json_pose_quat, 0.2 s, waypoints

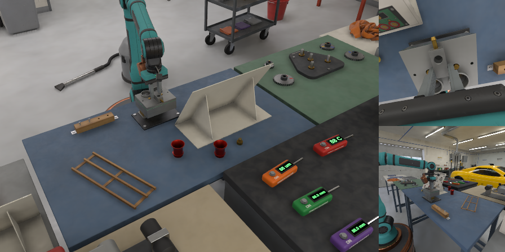R 540 59 133, 0 0 -100, 40 -92 0, 26. Base. Camera 1912 -6 1030, -77 12 -62, 16 99 0
{"arm": {"position": [0.540, 0.059, 0.133], "rotation": [0.001, 0.979, 0.203, -0.002], "gripper": 0.026}, "base": [0.000, 0.000, 0.000]}

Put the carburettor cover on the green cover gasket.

{"arm": {"gripper": 0.041}}
